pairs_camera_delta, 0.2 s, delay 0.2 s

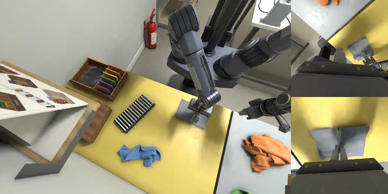R 284 90 785, 6 38 92, -89 -40 22, 5. L 474 79 667, -8 26 96, -94 30 -16, 0. Base. Camera 801, -4 -42 -91

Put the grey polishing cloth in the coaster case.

R: position x=-1 y=-14 z=-33 rotation rx=+3.9 ry=+1.8 rz=-1.0 grip=+2 | L: position x=+0 y=+0 z=+0 | base forward=+0 left=+0 turn_left=+0.0
